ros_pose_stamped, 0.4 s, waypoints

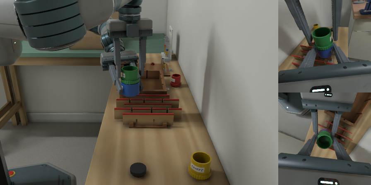R 506 -330 146, 0 0 -100, 100 2 0, 64. L 505 -334 93, 8 -91 -41, -100 -9 0, 58. Base. Camera 338 -1086 427, 23 88 -41, 97 -25 0
right_pose: {position: {x: 0.5057, y: -0.3304, z: 0.1456}, orientation: {x: -0.702, y: -0.713, z: 0.000, w: 0.002}}
right_gripper: {position: 0.0636}
left_pose: {position: {x: 0.5052, y: -0.3336, z: 0.0927}, orientation: {x: 0.619, y: -0.565, z: 0.402, w: 0.368}}
left_gripper: {position: 0.0584}
base: {forward: 0.0000, left: 0.0000, turn_left: 0.000}

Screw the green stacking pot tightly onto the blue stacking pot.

right_pose: {position: {x: 0.5054, y: -0.3299, z: 0.1487}, orientation: {x: -0.284, y: -0.959, z: 0.001, w: 0.003}}
left_pose: {position: {x: 0.5053, y: -0.3331, z: 0.0921}, orientation: {x: 0.619, y: -0.569, z: 0.399, w: 0.364}}
left_gripper: {position: 0.0526}
base: {forward: 0.0005, left: 0.0005, turn_left: 0.000}
